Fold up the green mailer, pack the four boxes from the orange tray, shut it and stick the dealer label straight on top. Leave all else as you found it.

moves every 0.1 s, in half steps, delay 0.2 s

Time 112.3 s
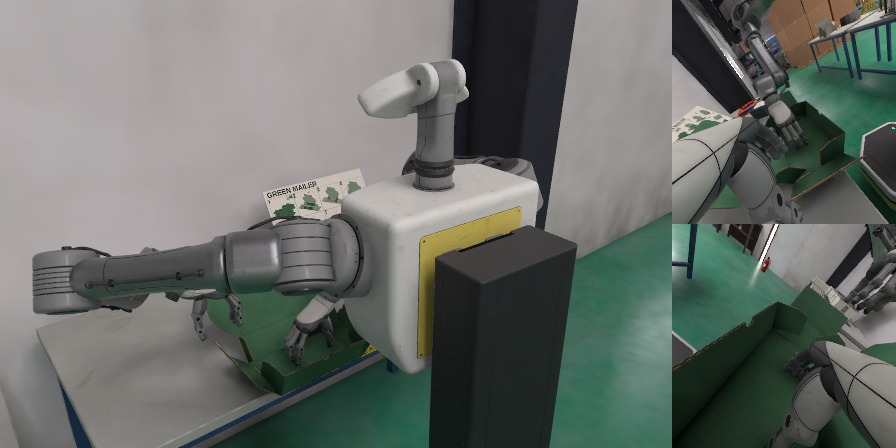C523 R480725572498600500420498441098t509494634i525608635m507608634r488609631e558612605 L427688546514599497421509440070t512492634i525405636m506406635r489406631e390607457

L520504539488500500500i500504500m500504500r500504500
L517506537491500499500t501496500i500504500m500505500r500504500e513502558
L515510536493500500500t501496500i500504500m500504500r500504500e514506556
L513516539496500500500t501496500i500505500m500505500r500505500
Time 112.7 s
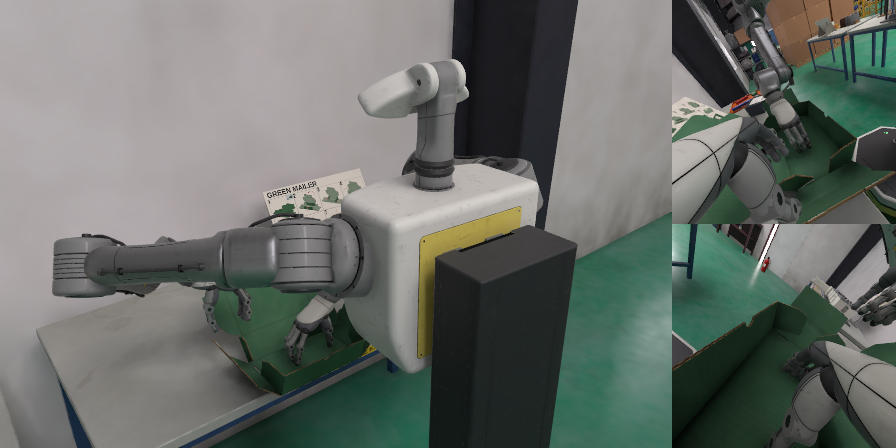C523 R480725572498600500420498441098t509494634i525608635m507608634r488609631e558612605 L431688554514598487420504440060t512487634i525410636m506411635r489411631e392607470

L511524535496500500500t501496501i500505500r500504500
L510528530494500498500i500505500m500505500r500505500
L508532521494500498500t501496500i500505500
L506534513496500500500t500495499i500504499
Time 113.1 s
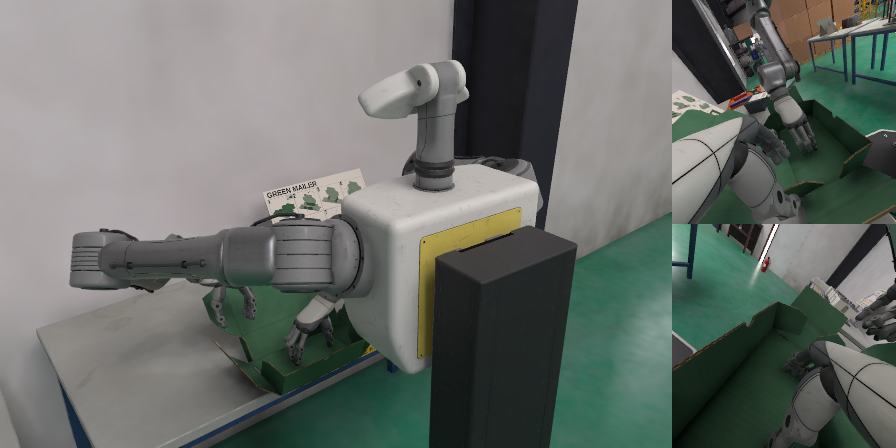C523 R480725572498600500420498441098t509494634i525608635m507608634r488609631e558612605 L434692561515597483420502440050t513482634i525415636m506417635r489416631e395610480

L505540503497500501500t501486497i500508498m500504499
L507546497t500501500i500501500m501500500
L509554489t500502501
L512554484t499506501
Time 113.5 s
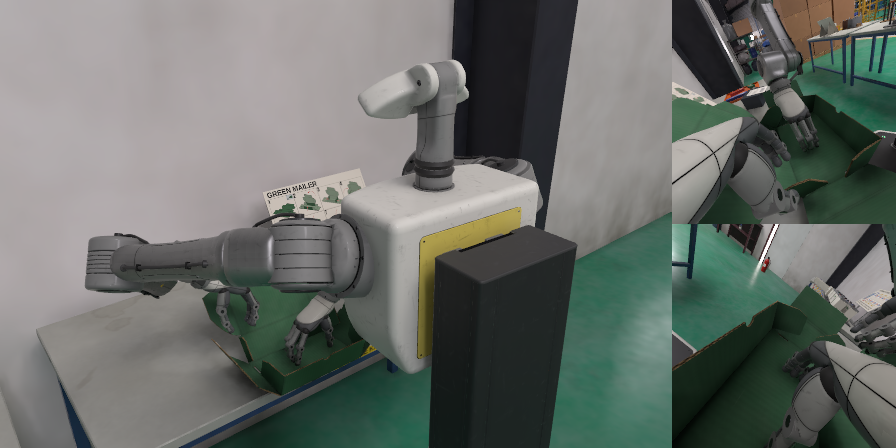C523 R480725572498600500420498441098t509494634i525608635m507608634r488609631e558612605 L435699564516596479420500440038t514476633i525422635m506421635r489419631e398615486

L510536488
Li500499500
hold
Lt500498500i500502500m499502500r500501500
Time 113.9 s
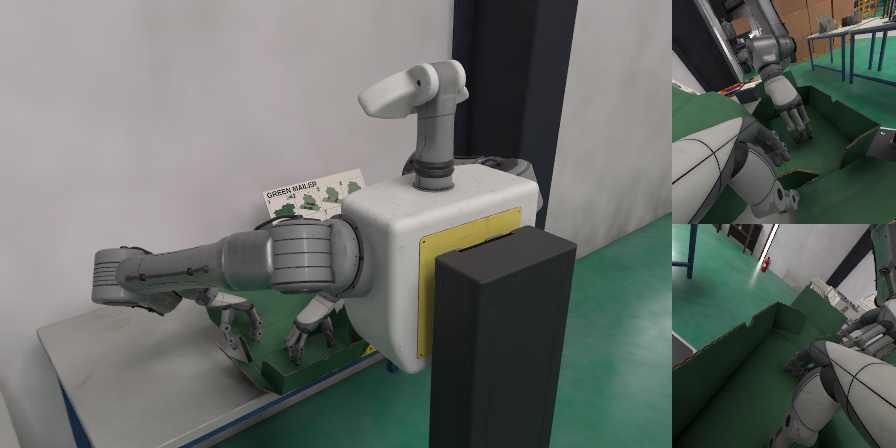C523 R480725572498600500420498441098t509494634i525608635m507608634r488609631e558612605 L436709562516596479420500440041t514478634i525421635m507420635r489419631e399621486

Lt501496500i500505500m499505500r500505500
Li500505500
Lt501496500i500505500m500505500r500505500
Li500505500m500505500r500505500
Lt500497500i500505500m500505500
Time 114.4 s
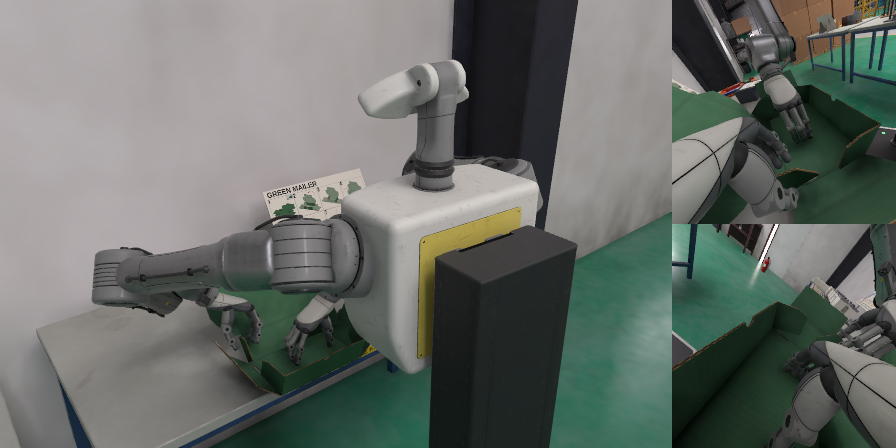C523 R480725572498600500420498441098t509494634i525608635m507608634r488609631e558612605 L436709562516597479420500440034t514475634i525425636m506424635r489423631e399621486

Lt500497500i500505500m500505500r500504500
Lt500497500i500505500m500505500r500504500
Lt500497500i500505500m500505500r500504500
Lt501497500i500506500m500505500r500504500
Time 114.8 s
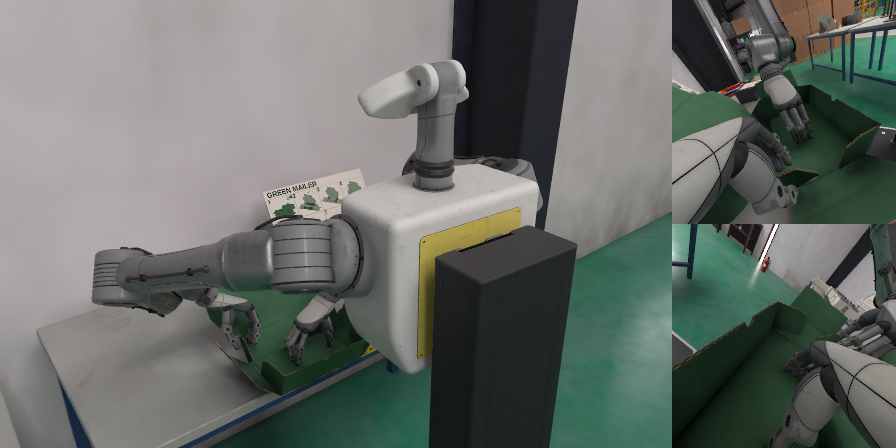C523 R480725572498600500420498441098t509494634i525608635m507608634r488609631e558612605 L436709562516597479420500440025t515472634i525430636m506430635r489428631e399621486

Lt501496500i500506500m500505500r500505500
Li500506500m500505500
Lt501496501i500506500m500505500r500505500
Lt501496501i500506500m500505500r500505500
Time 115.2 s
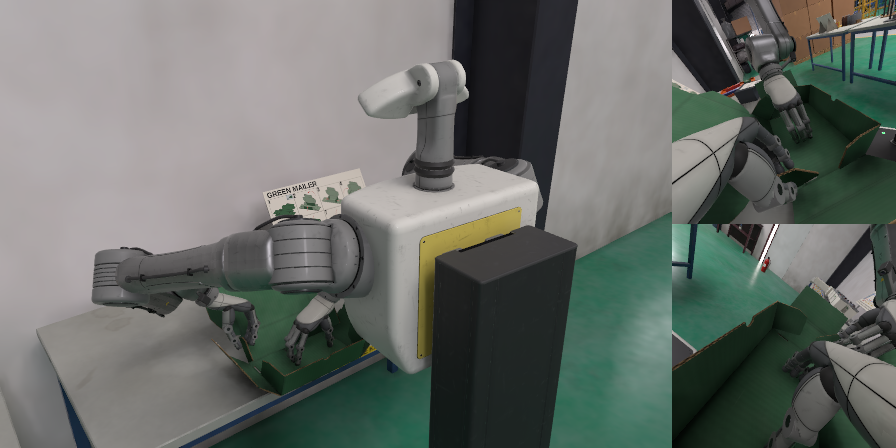C523 R480725572498600500420498441098t509494634i525608635m507608634r488609631e558612605 L436709562516597479420500440015t516468634i525437636m506436635r489433631e399621486

Lt501496501m500505500r500505500
Lt501494500m500505500r500505500
Lt501493500r500502500
Lt501487496i499507497m500503498r500502499
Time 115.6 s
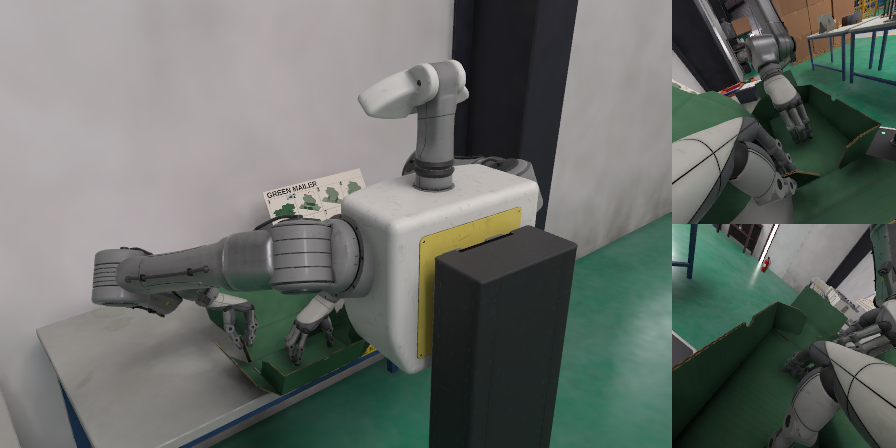C523 R480725572498600500420498441098t509494634i525608635m507608634r488609631e558612605 L436709562516597479420500440005t516464635i525444636m506442636r489439631e399621486

Lt503476490i497513494m500506496r500505498
Lt504468484i496517491m499510493r500507497
Lt503469485i496516493m499511494r500506497
Lt503469486i496517493
